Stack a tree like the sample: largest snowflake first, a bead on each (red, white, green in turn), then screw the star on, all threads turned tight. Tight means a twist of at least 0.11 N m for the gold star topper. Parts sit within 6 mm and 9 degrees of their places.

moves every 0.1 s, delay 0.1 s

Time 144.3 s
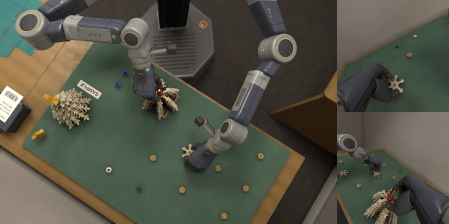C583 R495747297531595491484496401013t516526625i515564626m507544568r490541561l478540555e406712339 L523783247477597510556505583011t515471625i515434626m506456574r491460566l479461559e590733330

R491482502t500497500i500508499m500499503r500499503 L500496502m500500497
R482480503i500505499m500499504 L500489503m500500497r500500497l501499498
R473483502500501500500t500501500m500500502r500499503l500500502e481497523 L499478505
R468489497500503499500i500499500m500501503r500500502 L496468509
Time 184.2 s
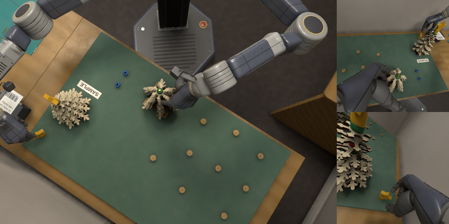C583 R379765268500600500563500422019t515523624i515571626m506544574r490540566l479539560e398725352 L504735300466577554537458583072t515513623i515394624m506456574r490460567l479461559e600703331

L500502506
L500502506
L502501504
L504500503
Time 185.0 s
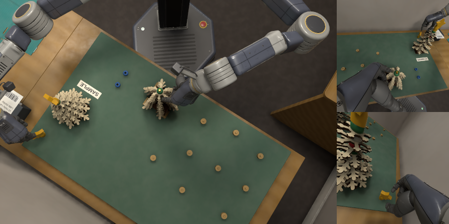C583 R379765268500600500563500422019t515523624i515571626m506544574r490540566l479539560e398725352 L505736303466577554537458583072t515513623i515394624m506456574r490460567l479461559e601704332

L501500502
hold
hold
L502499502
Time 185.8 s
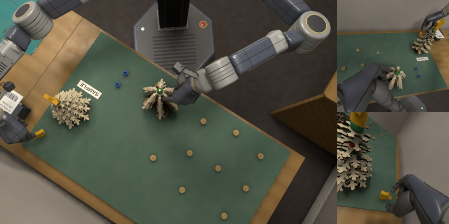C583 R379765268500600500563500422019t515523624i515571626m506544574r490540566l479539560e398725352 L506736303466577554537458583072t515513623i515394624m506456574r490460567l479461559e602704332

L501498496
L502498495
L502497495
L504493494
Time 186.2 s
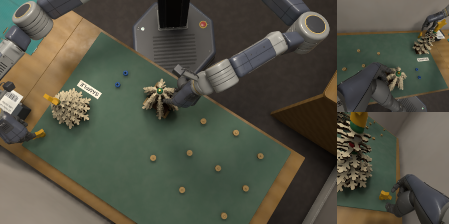C583 R379765268500600500563500422019t515523624i515571626m506544574r490540566l479539560e398725352 L506736301466577554537458583072t515513623i515394624m506456574r490460567l479461559e601704332

L505489493
L507484490e497491500
L509480487
L509480487
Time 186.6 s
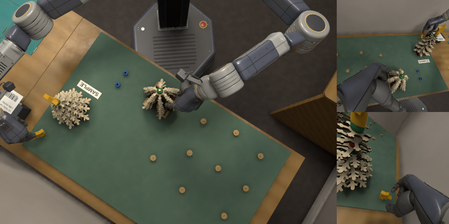C583 R379765268500600500563500422019t515523624i515571626m506544574r490540566l479539560e398725352 L508730296466577554537458583072t515513623i515394624m506456574r490460567l479461559e600702332

L507484490
L505489494
L504493497
L502496499
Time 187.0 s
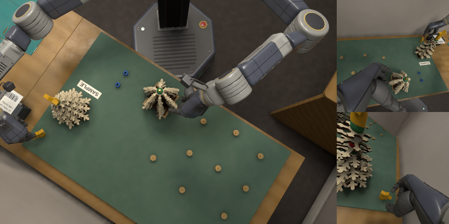C583 R379765268500600500563500422019t515523624i515571626m506544574r490540566l479539560e398725352 L510724292466577554537458583072t515513623i515394624m506456574r490460567l479461559e598699331

hold
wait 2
Rt500499500i500501500m500500501
Rt500492501i501510501m499501512
Rt500479502i502520501m498513534
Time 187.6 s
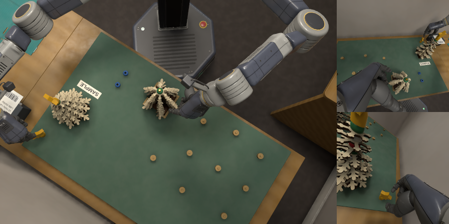C583 R379765268500600500563500422019t515523624i515571626m506544574r490540566l479539560e398725352 L510724292466577554537458583072t515513623i515394624m506456574r490460567l479461559e598699331

Rt500470500i505527500m499542547
Rt500474497i507524497m500554537
Ri506515497m502548516
Rt500493498m502527502
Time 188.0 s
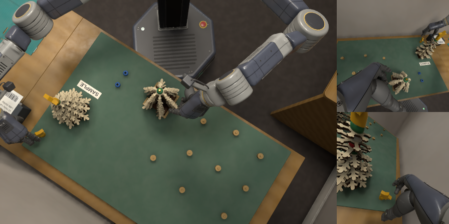C583 R379765268500600500563500422080t515495625i520599626m505580623r490540566l479539560e398725352 L510724292466577554537458583072t515513623i515394624m506456574r490460567l479461559e598699331

Rm501511499
hold
hold
R502500501t500508501i500488501m500492500
R503502500t500512501i500485501m500488500
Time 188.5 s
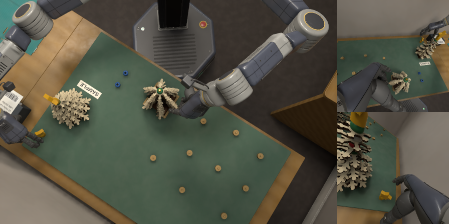C583 R379765268500600500563500422096t515488623i524606624m506606625r490540566l479539560e398725352 L510724292466577554537458583072t515513623i515394624m506456574r490460567l479461559e598699331

R503503499t500513501i500486500m500488500
R503503498t500513500i500488500m500488500
R504502499500501500500t500513500i500487500m500488500
R504502499t500512500i500487500m500488500
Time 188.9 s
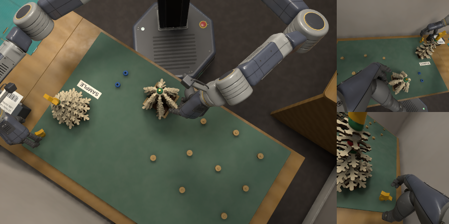C583 R380767267500600500563500423073t515502624i524588625m506592625r490540566l479539560e398726351 L510724292466577554537458583072t515513623i515394624m506456574r490460567l479461559e598699331

R503503499t500512500i500488500m500488500
R503503499t500511500i500488500m500488500
R503503499t500510500i500495500m500488500
R503503499t500509500i500496500m500495500
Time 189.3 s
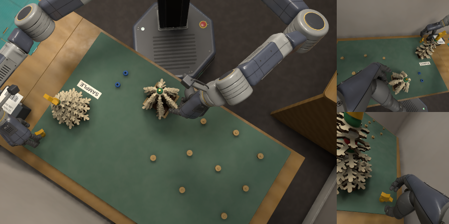C583 R381769266500600500563500422041t515518624i524572625m506576625r490540566l479539560e399727351 L510724292466577554537458583072t515513623i515394624m506456574r490460567l479461559e598699331

R503503499t500503500i500498500m500495500
R503503500t500503500
R502503501500501500500t501505499i500497499m500496499r500500499
R501503501t500502500i500499500m500499500r500499500
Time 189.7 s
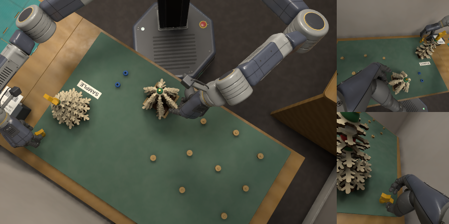C583 R382771265500600500563500422028t515525624i524568625m506568625r490540566l479539560e399728350 L510724292466577554537458583072t515513623i515394624m506456574r490460567l479461559e598699331

R501503501r500499500
R502503500i500501500r500500501
R502503501i500501500
R502503501
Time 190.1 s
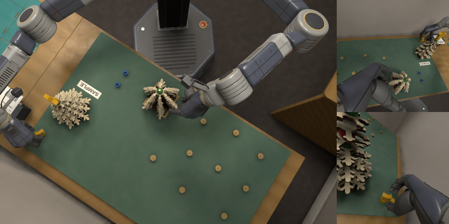C583 R382772265500600500562500421025t515527624i524567625m506567625r490540566l479539560e400728350 L510724292466577554537458583072t515513623i515394624m506456574r490460567l479461559e598699331

R501502502
R501502502
R501503502
R501503501
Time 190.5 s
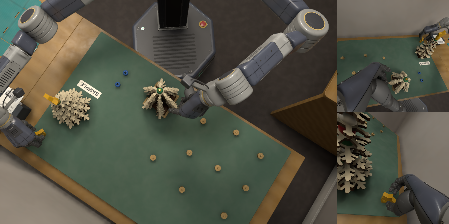C583 R382774265500600500562500421026t515527624i524567625m506567625r490540567l479539560e400729350 L510724292466577554537458583072t515513623i515394624m506456574r490460567l479461559e598699331

R501503501
R501502501
R501502501
R502501501
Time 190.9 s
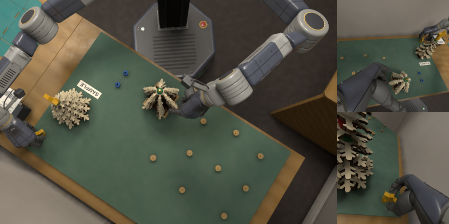C583 R382776265500600500562500421026t515527624i524567625m506567625r490540567l479539560e400730350 L510724292466577554537458583072t515513623i515394624m506456574r490460567l479461559e598699331

hold
R501499502
hold
hold
R501499501
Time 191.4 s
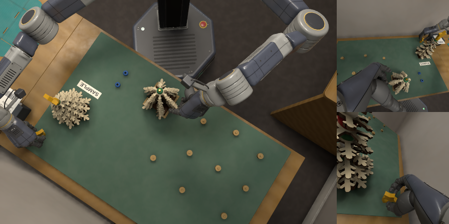C583 R382777265500600500562500421026t515527624i524567625m506567625r490540567l479539560e400730350 L510724292466577554537458583072t515513623i515394624m506456574r490460567l479461559e598699331

hold
Rt500505500i500496500m500495500
hold
Rt500505500i500496500m500495500
Rt500505500i500496500m500495500
Rt500504500i500496500m500495500
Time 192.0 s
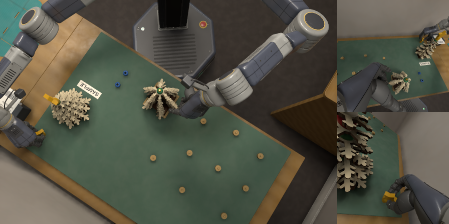C583 R382777265500600500562500421017t515531624i524564625m506563625r490540567l479539560e400730350 L510724292466577554537458583072t515513623i515394624m506456574r490460567l479461559e598699331

Rt500504500i500495500m500494500
Rt500505500i500495500m500494500
Rt500501500i500499500m500499500
Rt501512496i499496498m500495497r500500498l500500499
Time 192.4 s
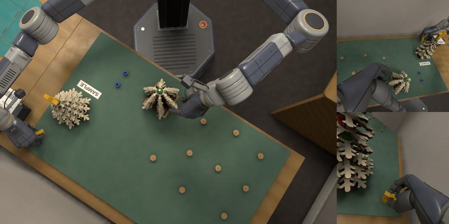C583 R382777265500600500562500421009t515534625i524559626m506557626r490540567l479539560e400730350 L510724292466577554537458583072t515513623i515394624m506456574r490460567l479461559e598699331

Rt502522491i498492496m499491494r500500497l500500497
Rt503529487i498487495m499486492r500500497l501500497
Rt503527488i498487495r500500497
R502497502i498486495r500500497l501501497
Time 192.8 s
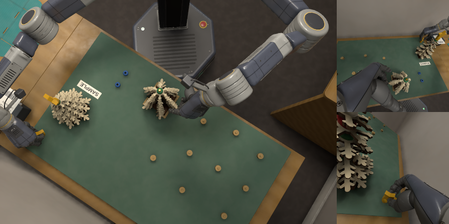C583 R382777265500600500562500421006t515537624i524559625m507557625r490540564l479539557e400730350 L510724292466577554537458583072t515513623i515394624m506456574r490460567l479461559e598699331

R502493502i497487495r500500497
R501486502r500500497l500500498
R501479501r500501497l500500498
R501478501
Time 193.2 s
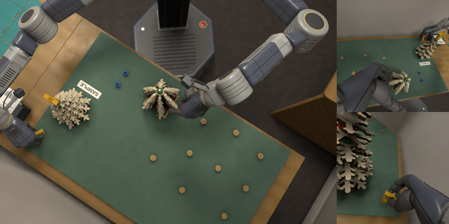C583 R382774265500600500562500421006t515537624i524558625m508557625r490540560l479540554e400730350 L510724292466577554537458583072t515513623i515394624m506456574r490460567l479461559e598699331

R501482501
R501489502r500501498l500501498
hold
hold
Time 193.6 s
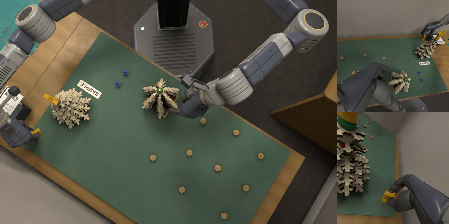C583 R382767265500600500562500421006t515537624i523559625m508557625r490541558l479540552e399726350 L510724292466577554537458583072t515513623i515394624m506456574r490460567l479461559e598699331

R501499501m498485493r499501499l500501499
hold
hold
hold
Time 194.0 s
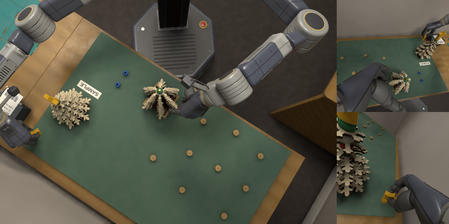C583 R382767265500600500562500421006t515537624i523558625m508557626r490542556l478542551e399726350 L510724292466577554537458583072t515513623i515394624m506456574r490460567l479461559e598699331

hold
R501497502 L501498501
R501493502e500492499 L501494501e499493500
R501489501e500487499 L501489502e499488500
R502485501e501485498 L501486502e499487499
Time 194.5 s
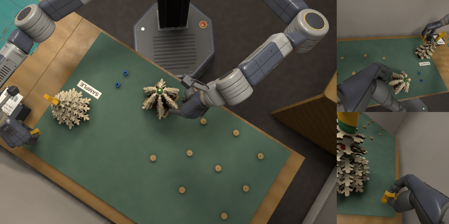C583 R382766265500600500562500421006t515537624i523558625m508557626r490542556l478542551e399725350 L510723292466577554537458583072t515513623i515394624m506456574r490460567l479461559e598698331

R502482502e502483498 L502483502e499485499
R502478501e502479498 L501479501e499481499
R501476502e501477497 L501476501e498479499
R501475502e501477497 L501475501e498478499
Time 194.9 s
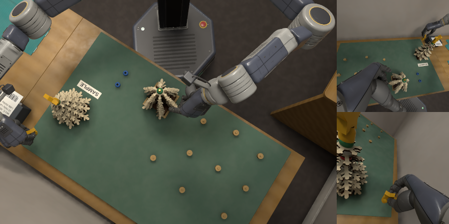C583 R382758265500600500562500421006t515537624i523558625m508557626r490542556l478542551e399717350 L511715292466577554537458583072t515513623i515394624m506456574r490460567l479461559e598690331

R501476501e501478497 L501477502e498479499
R501480501e502481497 L501481502e498482499
R502482501e502482498 L501483501e499484499
R502481501i498488495m497484491r500501499e501480498 L501481501e499482499
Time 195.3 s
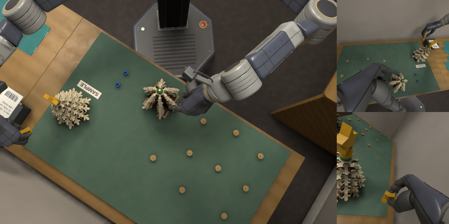C583 R382748265500600500562500421006t515537624i523558625m508557626r490542556l478542551e399708350 L510705292466577554537458583072t515513623i515394624m506456574r490460567l479461559e598681331

R501480502e501480498 L501481502e499482499
R501479502e502480498 L501480502e499481499
R501478502e502479498 L501479501e499480499
R501477502e502478497 L501478501e498479499
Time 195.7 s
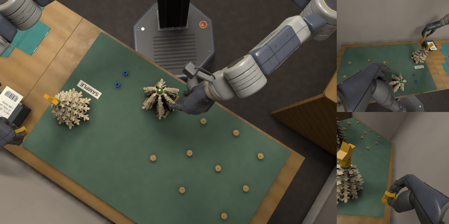C583 R382740265500600500562500421006t515537624i523558625m507557625r490543556l478542551e399699350 L510697292466577554537458583072t515513623i515394624m506456574r490460567l479461559e598672331

R502477501e501477497 L501477501e498479499
R502478501e501478497 L501478502e499480499
R501479502e502479498 L502480502e499481499
R501478502e502478498 L502480502e499480499
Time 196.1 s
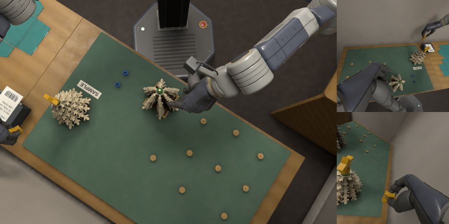C583 R382730265500600500562500421006t515537624i523558625m507557625r490543556l478542551e399690350 L510687292466577554537458583072t515513623i515394624m506456574r490460567l479461559e598663331

R501477502e501477497 L501478502e498479499
R501478501e502479497 L501479501e498480499
R502480502e502481497 L501480501e498481499
R502479502e501479498 L501479501e498480499
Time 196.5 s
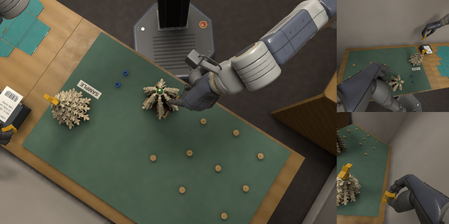C583 R382721265500600500562500421006t515537624i523558625m507557625r490543556l478542551e399681350 L510678292466577554537458583072t515513623i515394624m506456574r490460567l479461559e598654331

R501479502e501479498 L501480502e499481499
R501479501e502479497 L501480502e499481499
R502479501e502479497 L502479502e499481499
R502480502e502480497 L502481502e499482499
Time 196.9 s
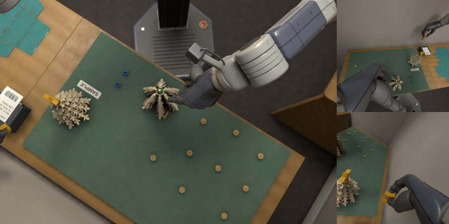C583 R382712265500600500562500421006t515537624i523558625m507557625r490543556l478542551e399672350 L510669292466577554537458583072t515513623i515394624m506456574r490460567l479461559e598645331

R501478502e502479498 L501479501e498480499
R501479502e501479497 L501479501e498480499
R502481502e502480497 L501481502e498482499
R502479502e502479497 L501480502e499481499
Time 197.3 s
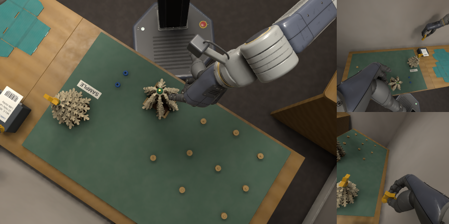C583 R382703265500600500562500421006t515537624i523558625m507557625r490543556l478542551e399663350 L510660292466577554537458583072t515513623i515394624m506456574r490460567l479461559e598636331

R501476502e502477497 L501478502e498479499
R502478502e501478497 L502479502e498479499
R502481502e502480497 L502481502e499482499
R501485501e502481497 L501485501e500483499
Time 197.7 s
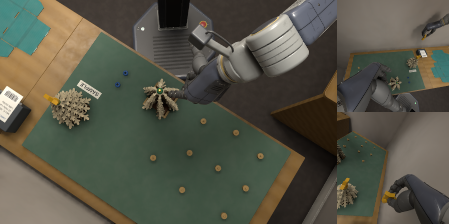C583 R382694265500600500562500421006t515537624i523558625m507557625r490543556l478542551e399654350 L510652292466577554537458583072t515513623i515394624m506456574r490460567l479461559e598627331

R502489501e502486497 L501490501e499488499
R502494502e502493498 L501494502e499494499
hold
hold
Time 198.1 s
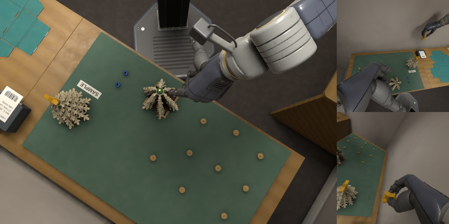C583 R382690265500600500562500421006t515537624i523558625m507557625r490543556l478542551e399649350 L510647292466577554537458583072t515513623i515394624m506456574r490460567l479461559e598621331

hold
Ri499489496
hold
R503498502500499500500 L502500501t500489502i500505502
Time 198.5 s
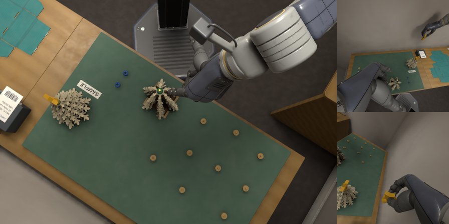C583 R382690265500600500562500421006t516537624i524558625m507557625r490543556l478542550e399649350 L510647292466577554537458583072t515513623i515394624m506456574r490460567l479461559e598621331

R507498503500497500500 L502506499499500500500t500483502i500511502
R512500504500495501500 L503514496497500501500i500511501
R517503506500493501500 L504526492494500501500t500490500i500512500
R523505507500490500500 L505536488491501502500t500491500i500510500
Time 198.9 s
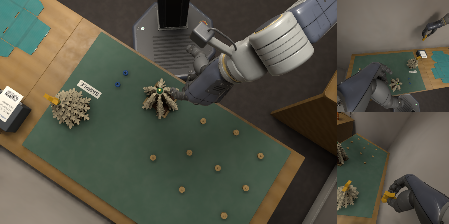C583 R385690266500600500566500425006t516537624i525558625m508557625r490543556l478542551e399650351 L511652290466578552537461584050t516496625i515406626m506456574r490460567l479461559e599623331

R530506509500486499500 L505542485490501502500t500489499i500512500e508523502
R536507510500483500500 L505544484490501502500t499500500i500502500e508525503
R538509511500482500500e502505499 L506545485489500502500t500497500i500504500m500500499r500500498l500500499e507527503
R539509511500482500500e504510500 L505546485489500502500t500497500i500505500m500501500r500500499l500500501e505528505
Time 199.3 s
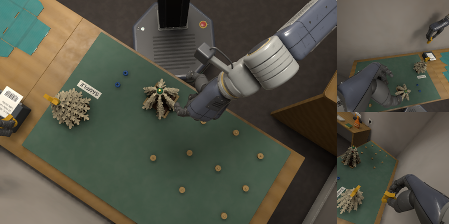C583 R399693269500600500581500442006t516537624i525558625m508557625r490543556l478542551e399655352 L512671282464584541540475588038t515489625i515416626m506456574r490460567l479461559e603634332

R539510512500482500500 L506547485489500502500t500497500i500504500l500500501e504528504
R539509511500482499500 L505545485489500501500t500497500i500504500m500500501r500500501
R538508511500482499500 L505541486490500501500i500504500m500499500r499500500l500500499
R539509511500482500500 L505538487491500502500t500501500i500501500l501500500
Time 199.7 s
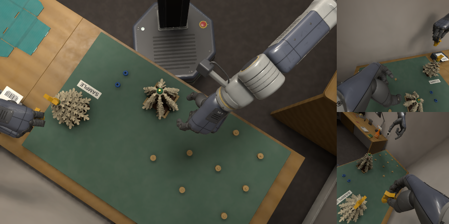C583 R415698273500600500594500466006t516537624i525558625m508557625r490543556l478542550e401660353 L514691274462589527541490591032t515486625i515421626m506457574r490460566l479461560e605646334

R539509511500482500500 L505533489492500502500t500499500
R539510511500482500500e509505491 L504528492493500501500i500499500e497517504
R538509511500482500500 L503521494495499500500
R538509511500482499500 L502514496496499500500
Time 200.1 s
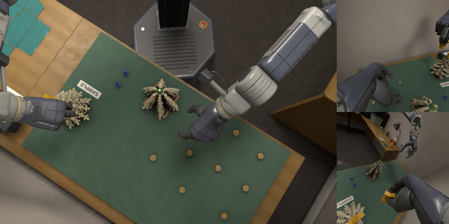C583 R432703277499600500600500493006t516537624i525558625m508557625r490543556l478542550e404664350 L515706269460590517541501591031t515485625i515422626m506456574r490460566l479461560e605657337

R539509510500482499500 L501510498497500501500
R539509510500482500500 L502507498498500501500
R538509511500482500500e514502486
R539510511500482500500t504527488e515502486
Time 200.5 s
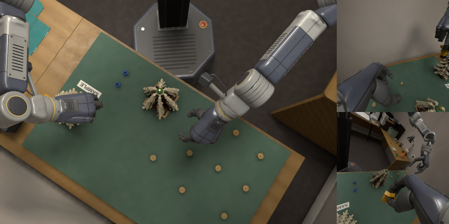C583 R449707280500600500598500521006t516537624i525558625m508557625r490543556l478542550e410667346 L515710267459590514541504591031t515484625i515422626m506456574r490460566l479461560e605660338

R539510511500482500500e517502484
R538509511500482500500
R537509511500482500500
R538509511500482500500
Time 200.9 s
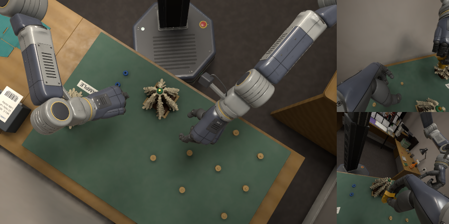C583 R466712285500600500588500548006t516537624i525558625m508557625r490543556l478542550e416669340 L515710267459590514541504591031t515484625i515422626m506456574r490460566l479461560e605660338

R538509510500482499500
R538509510500483499500e525498483
R536509510500483500500e526496484
R533507510500484500500e527497485
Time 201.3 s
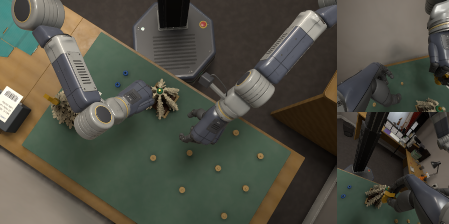C583 R483717288501600500572500570006t516537624i525558625m508557625r490543556l478542550e426669333 L516710267459590514541504591031t515484625i515422626m506456574r490460566l479461560e605660338

R529505509500486500500e525497487
R524504508499489500500
R519503506499491500500
R515502505500493500500
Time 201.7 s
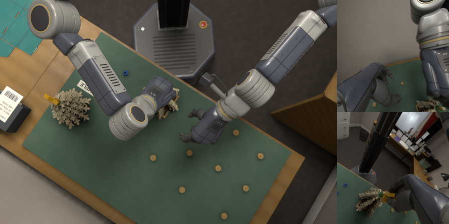C583 R495719291500600500556500583006t516537624i525558625m508557625r490543556l478542550e436668328 L516710267459590514541504591031t515484625i515422626m506456574r490460566l479461560e605660338

R509500504500496500500
R505500502500498499500
hold
R500499502
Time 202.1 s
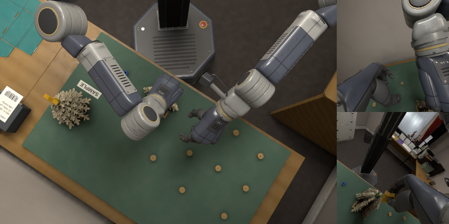C583 R499720292501600500551500586006t516537624i525558625m508557625r490543556l478542550e440668326 L516710267459590514541504591031t515484625i515422626m506456574r490460566l479461560e605660338

hold
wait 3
L499499502
hold
hold
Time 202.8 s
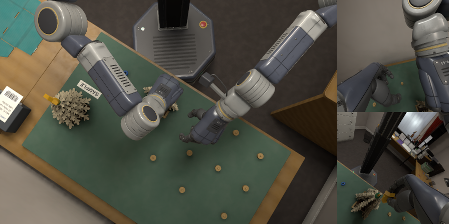C583 R499720292501600500551500586006t516537624i525558625m508557625r490543556l478542550e440668326 L516710267459590514541504591031t515484625i515422626m506456574r490460566l479461560e605660338

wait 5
R499500502
R498500504
R496501507
R495502509
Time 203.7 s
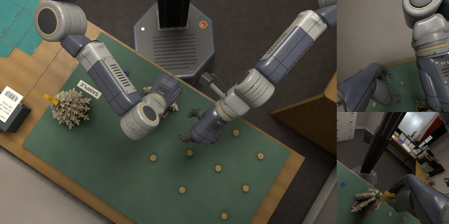C583 R498720293501600500552500586006t516537624i525558625m508557625r490543556l478542550e440669326 L515710267459590514541504591031t515484625i515422626m506456574r490460566l479461560e605660338

R495503511
R495504510
R496504508
R497505505
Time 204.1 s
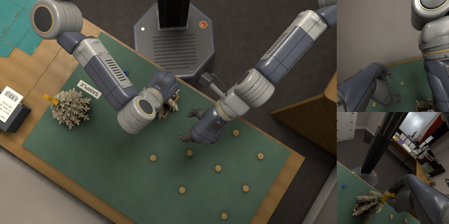C583 R496721296501600500552500586006t516537624i525558625m508557625r490543556l478542550e437671329 L515710267459590514541504591031t515484625i515422626m506456574r490460566l479461560e605660338

R499505503500500501500
R500503502
R500502502
R501502502
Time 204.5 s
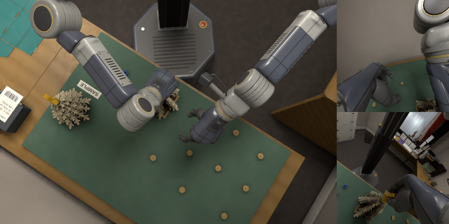C583 R496723297500600500552500586006t516537624i525558625m508557625r490543556l478542550e436672330 L515710267459590514541504591031t515484625i515422626m506456574r490460566l479461560e605660338

R501502502
R501502502
R501502502
R501504501
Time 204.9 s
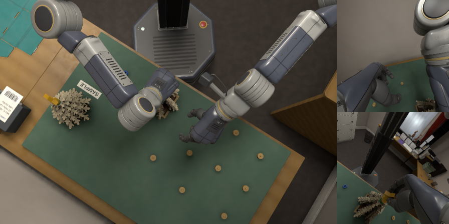C583 R496724298500600500552500586006t516537624i525558625m508557625r490543556l478542550e436673330 L515710267459590514541504591031t515484625i515422626m506456574r490460566l479461560e605660338

R500506501
hold
hold
L499500500
